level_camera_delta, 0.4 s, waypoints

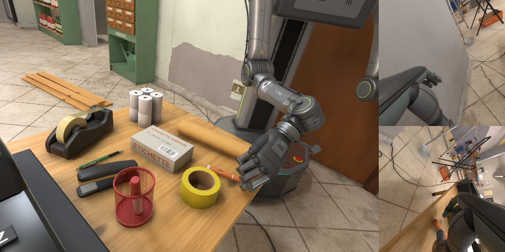R 202 395 416, -49 85 21, -40 0 -92, 20, tips 20 30 128, 20 82 130, 7 52 88, -12 48 79, -26 47 71. L 787 257 419, 0 100 0, -3 0 100, 114, tips 18 13 147, 25 -124 148, 5 -125 149, -15 -125 145, -33 -123 122. Camera 875, 7 51 86, 99 -14 0

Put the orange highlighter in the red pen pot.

R499518500500500500492t501505500i500493500m500500500r500500500l501500499 L500500500
